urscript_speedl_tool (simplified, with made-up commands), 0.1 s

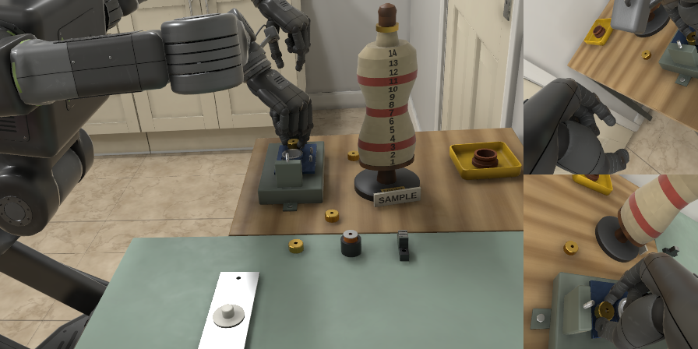R 12 459 959, 0 100 0, 83 1 -56, 7, tips 15 31 124, 15 63 126, 7 44 68, -10 40 60, -20 39 54. L 20 380 1170, 0 100 0, -80 0 60, 18, tips 15 -24 125, 16 -70 126, 6 -44 74, -10 -41 66, -22 -39 60. Base. Camera 518, -5 48 88, 99 10 0

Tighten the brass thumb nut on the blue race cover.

right: speedl(in_tool([-0.001, -0.005, -0.006, -0.01, 0.01, 0.73]), a=5)
right: rq_move(255)
right: set_thumb([-0.014, -0.065, 0.020])
right: set_index([-0.010, 0.070, 0.020])
right: set_middle([0.000, 0.000, 0.000])
right: set_ring([0.000, 0.000, 0.000])
right: set_little([-0.001, 0.000, 0.011])
left: speedl(in_tool([0.000, 0.000, 0.000, 0.00, 0.00, 0.00]), a=5)
left: rq_move(207)
left: set_thumb([0.000, 0.000, 0.000])
left: set_index([0.000, 0.000, 0.000])
left: set_middle([0.000, 0.000, 0.000])
left: set_ring([0.000, 0.000, 0.000])
left: set_little([0.000, 0.000, 0.000])
set_base([0.000, 0.000, 0.00])
